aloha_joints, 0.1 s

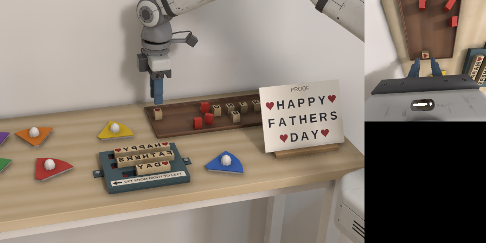R joints -27 58 62 0 59 130, 681 322 67, 1 0 -100, -98 21 -1, 28. Torso joints 497. Base. Camera -492 886 743, 76 -41 -50, -47 -88 1
[-0.480, 1.018, 1.085, -0.003, 1.033, 2.263, 0.25, 0.497, 0.000, 0.000, 0.000]

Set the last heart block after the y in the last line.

[-0.480, 1.026, 1.084, -0.004, 1.026, 2.264, 0.25, 0.497, 0.000, 0.000, 0.000]
